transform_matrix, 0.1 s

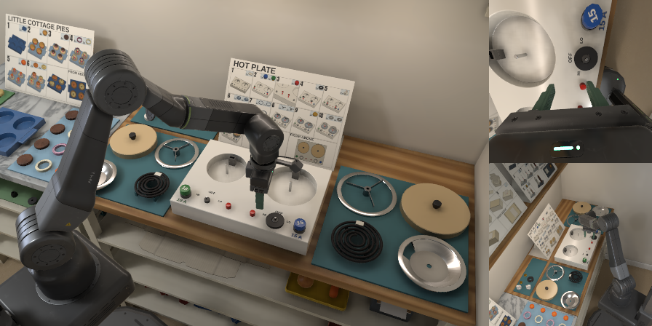R 528 -297 127, 0 0 -100, -92 -40 0, 62. Base. Camera -101 -733 1019, 55 44 -71, 62 -79 -1
matrix: 0.402 -0.916 0.000 0.528 -0.916 -0.402 -0.004 -0.297 0.004 0.002 -1.000 0.127; gripper: 0.062
base: 0.000 0.000 0.000

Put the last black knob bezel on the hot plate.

matrix: 0.416 -0.909 -0.001 0.543 -0.909 -0.416 -0.003 -0.245 0.002 0.002 -1.000 0.125; gripper: 0.064
